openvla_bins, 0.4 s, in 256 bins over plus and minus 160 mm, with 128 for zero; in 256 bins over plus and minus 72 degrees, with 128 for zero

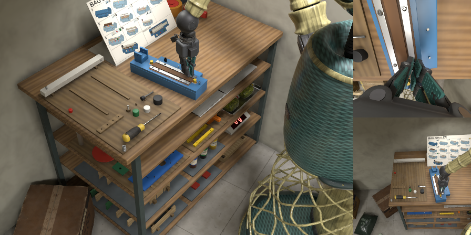R 46 -197 1899, 2 75 66, 86 -35 37, 7. Base. Camera 1276, 0 -71 -70

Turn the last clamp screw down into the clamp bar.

123 129 128 128 190 189 0 128 128 128
